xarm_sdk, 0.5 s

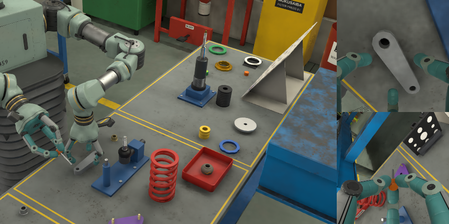R 592 -180 243, 90 8 -44, -40 -26 -88, 8, tips 0 -11 146, 11 6 146, -11 6 146. L 471 5 32, 0 1 -100, 99 16 0, 69, tips 0 43 147, 37 -21 147, -37 -21 147. Base. Camera 1343 -671 995, -51 64 -57, 75 66 7
right.set_servo_cartesian([592.4, -180.1, 243.3, -116.5, -11.8, -79.0])
right.set_gripper_position(49)
right.move_thumb(0.0, -11.5, 145.8)
right.move_index(10.6, 6.3, 146.0)
right.move_middle(-10.6, 6.5, 146.1)
left.set_servo_cartesian([470.7, 5.4, 31.7, -179.9, -0.4, 99.1])
left.set_gripper_position(415)
left.move_thumb(0.0, 42.7, 146.9)
left.move_index(37.2, -21.1, 146.6)
left.move_middle(-36.9, -21.2, 146.5)
base.move(0.0, 0.0, 0.0)

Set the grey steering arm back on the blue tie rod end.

right.set_servo_cartesian([592.6, -180.0, 243.1, -116.5, -11.8, -79.0])
right.set_gripper_position(0)
right.move_thumb(0.0, -1.3, 140.6)
right.move_index(-8.5, -1.9, 134.1)
right.move_middle(9.3, -1.5, 134.1)
left.set_servo_cartesian([470.9, 5.0, 15.3, -180.1, -0.3, 99.1])
left.set_gripper_position(418)
left.move_thumb(0.0, 42.8, 146.8)
left.move_index(38.1, -21.6, 146.6)
left.move_middle(-37.1, -21.9, 146.5)
base.move(0.1, 0.0, 0.0)
